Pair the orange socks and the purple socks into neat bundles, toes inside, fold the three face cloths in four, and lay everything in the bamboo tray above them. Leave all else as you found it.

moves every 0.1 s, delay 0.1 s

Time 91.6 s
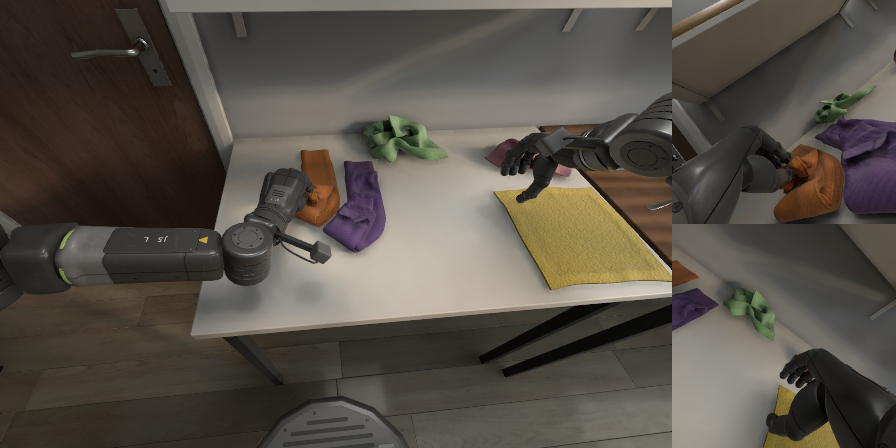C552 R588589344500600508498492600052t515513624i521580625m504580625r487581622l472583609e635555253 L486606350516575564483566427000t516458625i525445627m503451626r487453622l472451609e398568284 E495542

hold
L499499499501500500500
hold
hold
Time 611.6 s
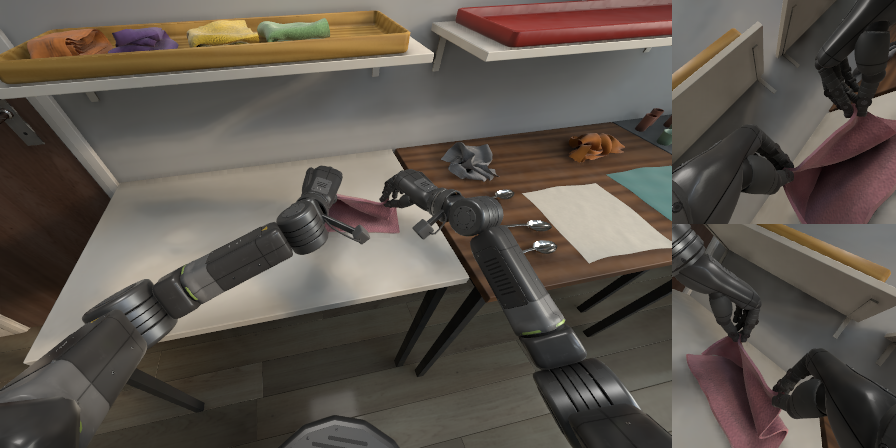C547 R530614374462581544459443571000t517538626i523551626m509551627r488547622l472549609e586614268 L495609375498578563469559425000t514459625i520448626m505450625r488453622l472451610e418604295 E508542

R498498499
hold
hold
hold
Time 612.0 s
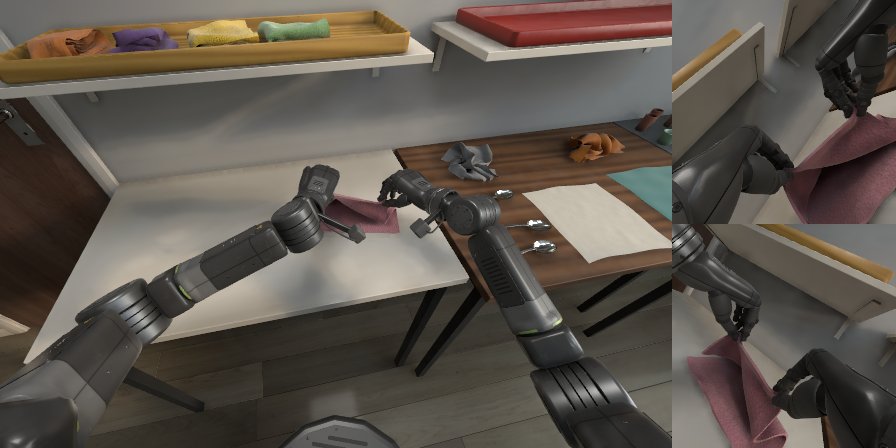C547 R530614374462581544459443571000t517538626i523551626m509551627r488547622l472549609e585614268 L494609375498578562469559425000t514459625i520448626m505450625r488453622l472451610e417604294 E508542

hold
hold
R501498499
hold
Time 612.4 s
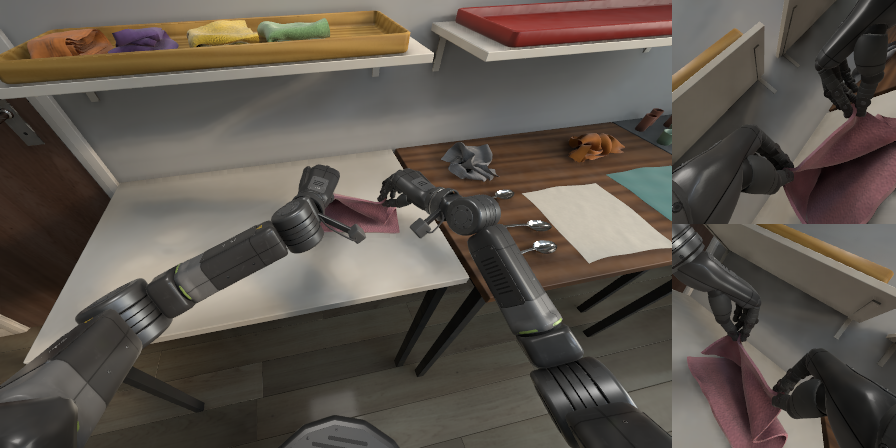C547 R530614374462581544459443571000t517538626i523551626m509551627r488547622l472549609e585614268 L494609375498578562469559425000t514459625i520448626m505450625r488453622l472451610e417604294 E508542

hold
hold
R502496502499501500500 L502497501
R504493504 L504496503500499501500
R505491506498502500500 L505495505499499501500
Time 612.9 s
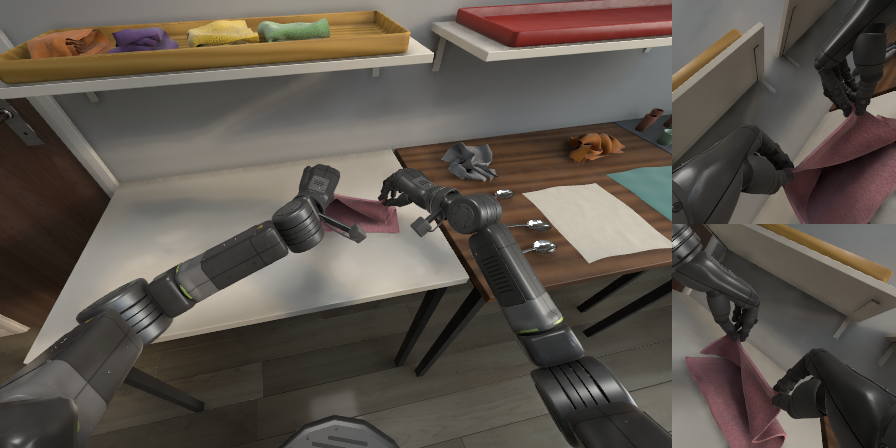C547 R531613375463582544460443572000t517538626i523551626m509551627r488547622l472549609e586613269 L495609376498578562469559425000t514459625i520448626m505450625r488453622l472451610e418604295 E508542

R506491507497502501500 L505496506
R506490509497502501500 L506495507499499501500
R506489510497502501500 L507494508498499501500
R506490510497502501500 L507494508498499501500
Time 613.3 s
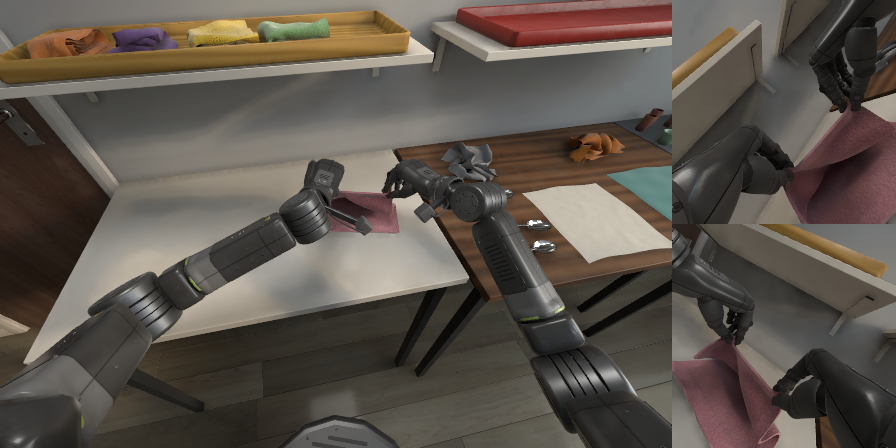C547 R533610378463583541462446575000t517538626i523551626m509551627r488547622l472549609e585610272 L497607379495579561469557423000t514459625i520448626m505450625r488453622l472451610e422602298 E508542

R507489511497502501500 L506494509498499501500
R506490512497502501500 L505494509
R505490513497502501500 L504494511498499500500
R504491514497502501500 L505494511498499500500
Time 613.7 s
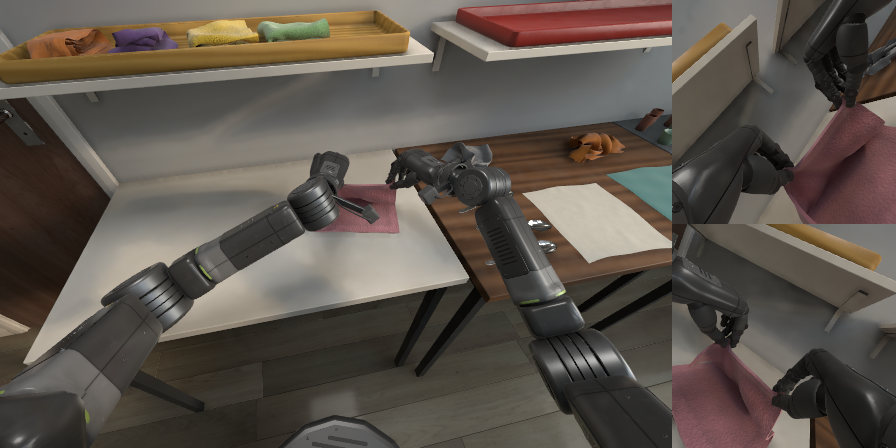C547 R535606383463584539465449578000t517538626i523551626m509551627r488547622l472549609e584606277 L499606383494581558470554422000t514459625i520448626m505450625r488453622l472451610e426600301 E508542

R504492514497502501500 L504495511498499500500
R504492515497502501500 L503495512498499501500
R504493515497502501500 L503495512498499500500
R503493515497501501500 L503495512498499500500
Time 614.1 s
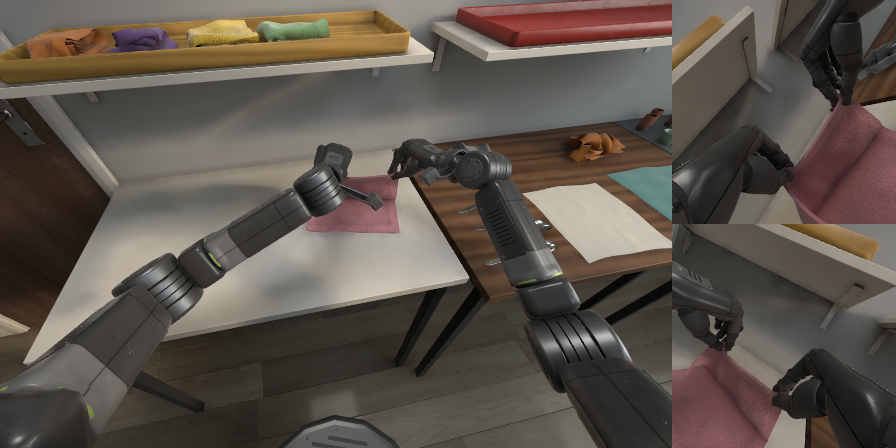C547 R537604389462585536468452582000t517538626i523551626m509551627r488547622l472549609e582601282 L501604387493583556471551419000t514459625i520448626m505450626r488453622l472451610e430598303 E508542

R502494515497501501500 L503495512e508490508
R502494515 L502495512498500500500
R502496514498501500500 L501496512498500500500
R501496513498502501500 L501496511498500499500
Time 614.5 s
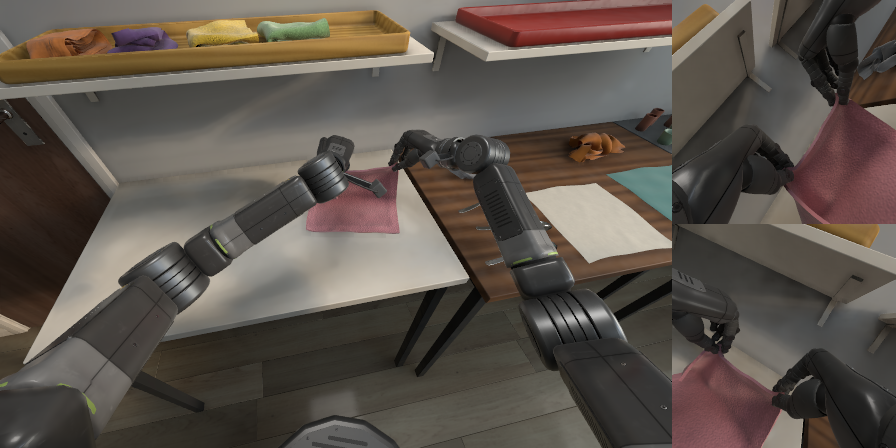C547 R538602395461586533469454584000t517538626i523551626m509551627r488547622l472549609e579595287 L502603393493584553471549418000t514459625i520448626m505450626r488453622l472451610e433594306 E508542

R501496512 L501496510498499499500
R500497511499501501500 L501497509
R500498509 L501498508499500500500
R500498505499500500500 L500498505
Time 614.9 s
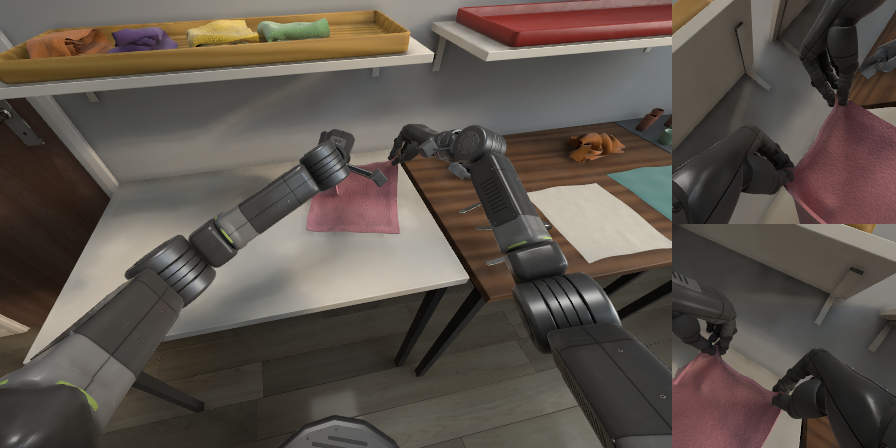C547 R538602400461586532471456585000t517538626i523551626m509551627r488547622l472549609e576591290 L502603397493586551472547417000t514459625i520448626m505450626r488453622l472451610e435592307 E508542

hold
R500498499
hold
hold
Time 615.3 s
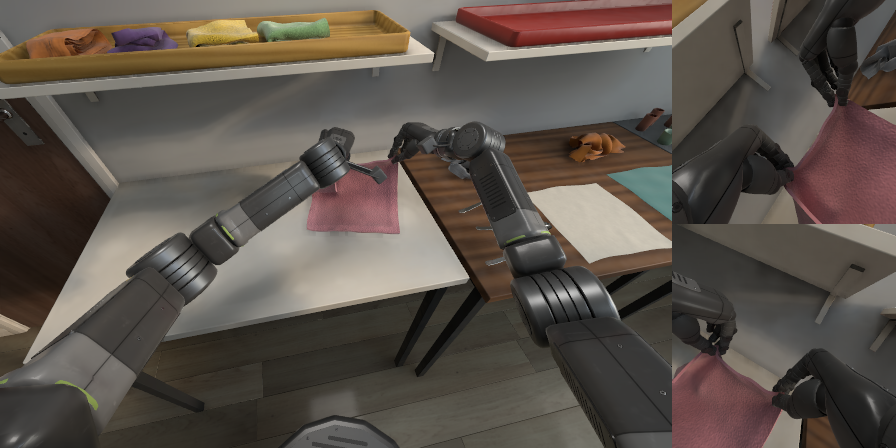C547 R538602401461587531471456585000t517538626i523551626m509551627r488547622l472549609e576590291 L502602397493586551472547417000t514459625i520448626m505450626r488453622l472451610e436592308 E508542

hold
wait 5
R500499496 L500499497
R500500492501500500500 L499499495
R500500489501499500500 L499499492501500500500
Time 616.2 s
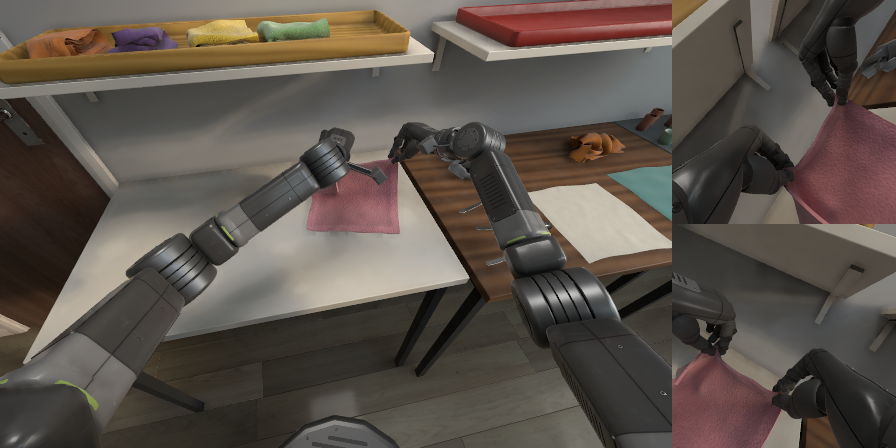C548 R538602400461586532471456585000t517538626i523551626m509551627r488547622l472549609e577591290 L502603396493586551472547417000t514459625i520448626m505450626r488453622l472451610e435592307 E508542

R499501488502499500500 L499499491502500500500
R500501487502499500500 L499499491
R500502486502499500500 L499500490502500500500
R500501486502498500500 L499501489502500500500
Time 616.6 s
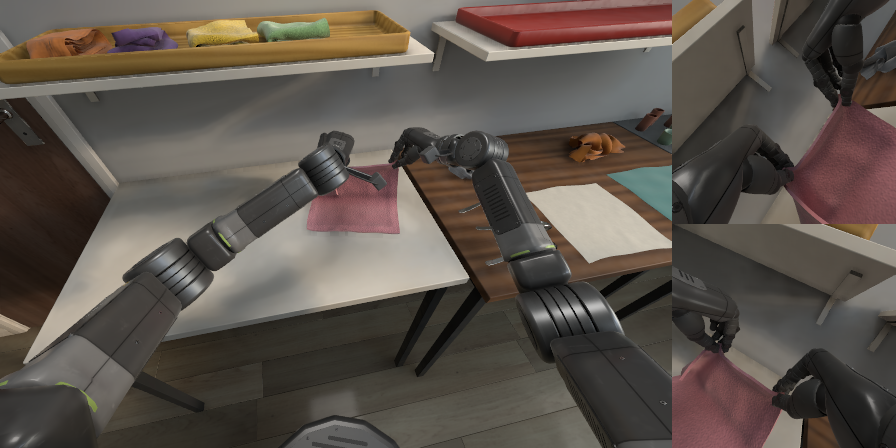C547 R538603395461586533470454583000t517538626i523551626m509551627r488547622l472549609e579596287 L502603393493585553472549418000t514459625i520448626m505450626r488453622l472451610e433594306 E508542

R499503485503498500500 L499501489502500501500
R499503485503498499500 L499501488502501501500
R499504484503498499500 L499502487503501500500
R500503484503498499500 L499502487503501500500
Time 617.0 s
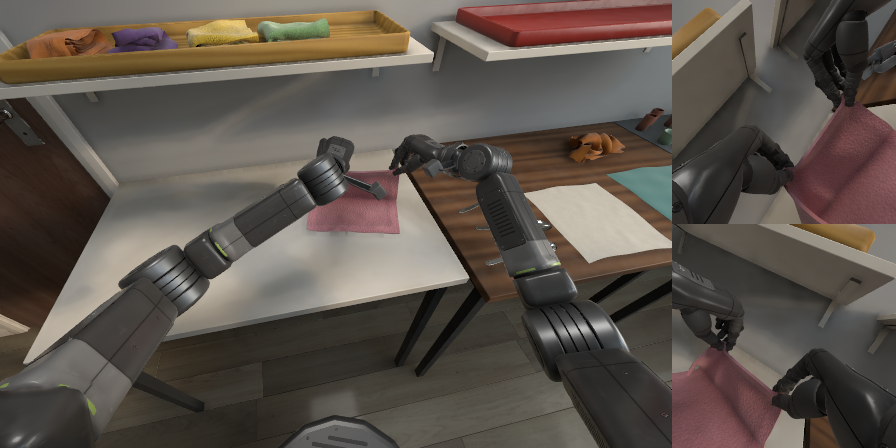C547 R538604390461585536467451581000t517538626i523551626m509551627r488547622l472549609e582601282 L502604389493583556471552420000t514459625i520448626m505450626r488453622l472451610e431597304 E508542

R500504484503499499500 L499502486503501500500
R499504484504499499500 L499503486503501500500
R499506484504498498500 L499505485503501500500
R499506484504498498500 L499506485503501500500e491506493
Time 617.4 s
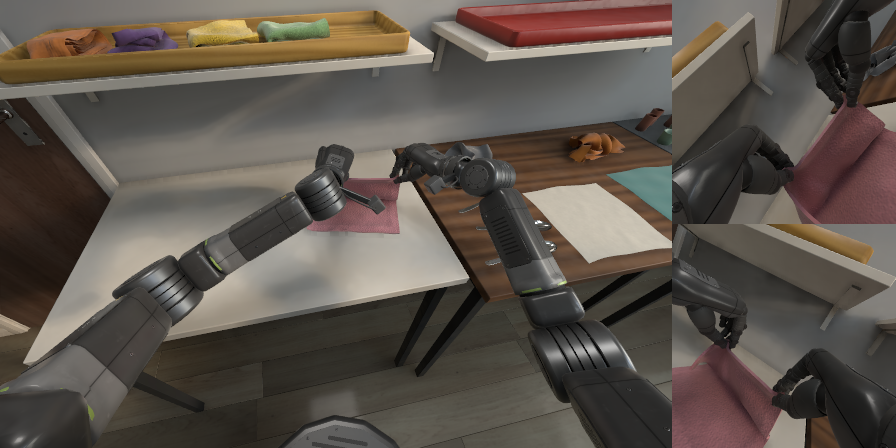C547 R538606384462584539465447578000t517538626i523551626m509551627r488547622l472549609e585606277 L502605384494580559470555422000t514459625i520448626m505450625r488453622l472451610e428600301 E508542

R499506485504498498500 L499506485503502500500
R499506486504498499500 L499506486503502500500
R499507486504498499500 L499506487503502500500
R499507488504498499500 L499506488503501500500
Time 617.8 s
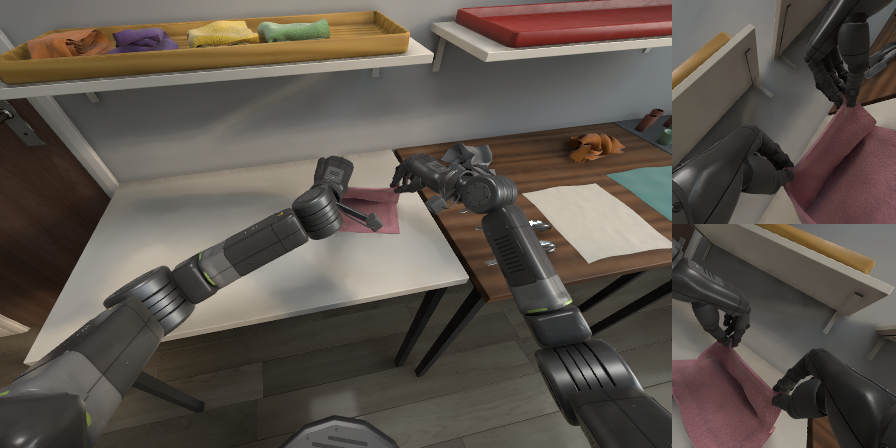C547 R537609379462582543462444574000t517538626i523551626m509551627r488547622l472549609e587610272 L501608379495578563468558425000t514459625i520448626m505450625r488453622l472451610e425603298 E508542

R500507489503498500500 L499507489503501500500
R500507490503498500500 L500506490503501500500
R500507490 L499506491503501500500
R499507492502499500500 L499505493503501500500
